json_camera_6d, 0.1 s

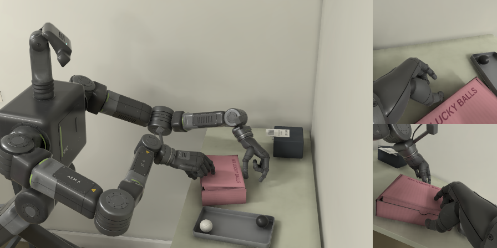R 57 169 1530, 44 68 59, 90 -29 -34, 34, tips 15 14 124, 15 81 126, 6 43 74, -10 40 66, -22 39 60. L 233 182 1557, -22 96 -18, -96 -19 18, 21, tips 15 -22 125, 16 -71 126, 7 -44 74, -10 -40 66, -21 -39 60. Base. Camera 1727, -5 -89 -46
{"right": {"position": [0.057, 0.169, 1.530], "rotation": [0.063, -0.677, 0.734, 0.895, -0.286, -0.341], "gripper": 0.034, "thumb": [0.015, 0.014, 0.124], "index": [0.015, 0.081, 0.126], "middle": [0.006, 0.043, 0.074], "ring": [-0.010, 0.040, 0.066], "little": [-0.022, 0.039, 0.060]}, "left": {"position": [0.233, 0.182, 1.557], "rotation": [-0.141, -0.213, -0.967, -0.964, -0.192, 0.183], "gripper": 0.021, "thumb": [0.015, -0.022, 0.125], "index": [0.016, -0.071, 0.126], "middle": [0.007, -0.044, 0.074], "ring": [-0.010, -0.040, 0.066], "little": [-0.021, -0.039, 0.060]}, "base": [0.000, 0.000, 0.000]}

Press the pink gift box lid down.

{"right": {"position": [0.057, 0.170, 1.531], "rotation": [0.063, -0.677, 0.734, 0.896, -0.286, -0.340], "gripper": 0.031, "thumb": [0.015, 0.014, 0.124], "index": [0.015, 0.078, 0.126], "middle": [0.006, 0.043, 0.074], "ring": [-0.010, 0.040, 0.066], "little": [-0.021, 0.039, 0.060]}, "left": {"position": [0.233, 0.182, 1.557], "rotation": [-0.140, -0.214, -0.967, -0.964, -0.192, 0.182], "gripper": 0.021, "thumb": [0.015, -0.022, 0.125], "index": [0.015, -0.071, 0.126], "middle": [0.007, -0.044, 0.074], "ring": [-0.010, -0.040, 0.065], "little": [-0.021, -0.039, 0.060]}, "base": [0.000, 0.000, 0.000]}
